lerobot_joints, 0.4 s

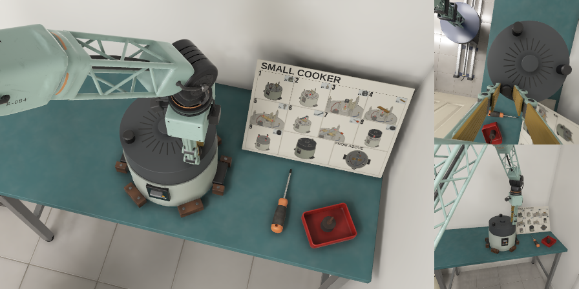R joints 38 40 95 0 46 -129, 677 -501 1013, 0 0 -100, 100 3 0, 39. Torso joints 146. Base. Camera 168 -679 2141, 43 10 -90, 24 -97 0
{"j1.pos": 37.7, "j2.pos": 39.5, "j3.pos": 94.5, "j4.pos": -0.3, "j5.pos": 45.8, "j6.pos": -129.4, "grip.pos": 22, "t1.pos": 146.0, "forward.pos": 0.0, "left.pos": 0.0, "turn_left.pos": 0.0}

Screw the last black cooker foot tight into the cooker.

{"j1.pos": 37.6, "j2.pos": 39.5, "j3.pos": 94.5, "j4.pos": -0.3, "j5.pos": 45.8, "j6.pos": -129.7, "grip.pos": 0, "t1.pos": 146.0, "forward.pos": 0.0, "left.pos": 0.0, "turn_left.pos": 0.0}
